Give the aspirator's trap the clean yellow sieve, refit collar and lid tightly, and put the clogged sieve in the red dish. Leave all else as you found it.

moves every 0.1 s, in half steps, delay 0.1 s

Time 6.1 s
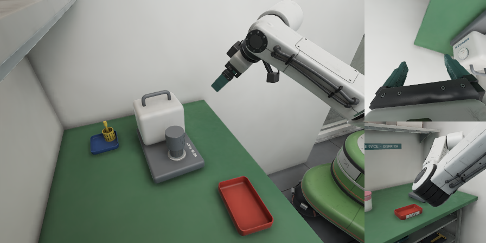C535 R529565402461578548429508430094e605547317

R459510461454548540500e486474482
R461508460453548538500e488474481
R462508458452548536500e488476481
R463506460452548534500e488474481
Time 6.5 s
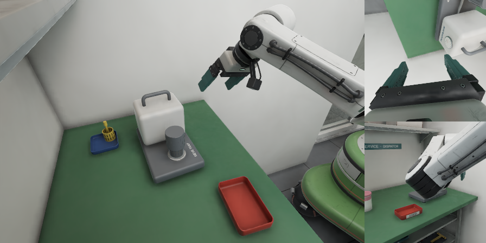C535 R520567394453580537413467463094e602542313

R465504459451548532500e488474483
R464502457450548531500e490474482
R466502456450546526500e491476484
R466500456451544523500e491474484
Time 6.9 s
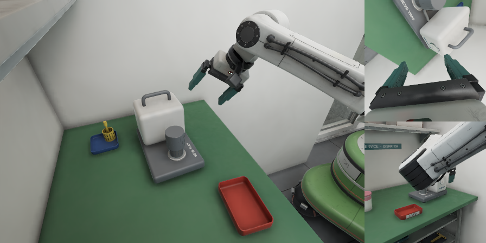C535 R514568386447580528417444503094e600538310

R468500457451544522500e492476486
R468498457452542521500e494476485
R471498458453540518500e494478485
R471494458454538516500e494478485
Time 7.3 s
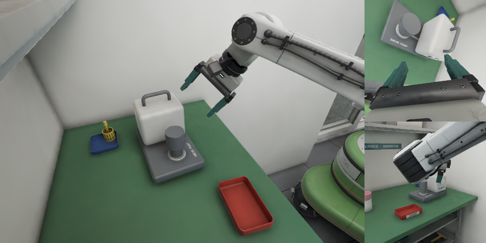C535 R507569377441579517435441548094e598533307

R474494461456536515500e494478487
R475494463458532514500e495480489
R478494464459530511500e496480491
R481494467462528508500e496482491
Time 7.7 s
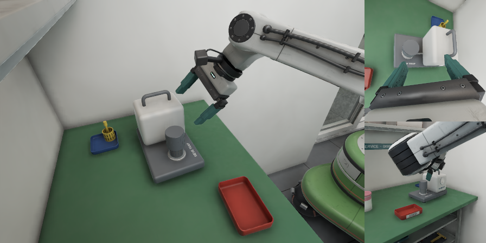C535 R501567369436576508458456579094e597528305

R482492469464526507500e496482491
R483494470468524507500e497486493
R484494474472522506500e497486493
R487494475474518505500e498488495
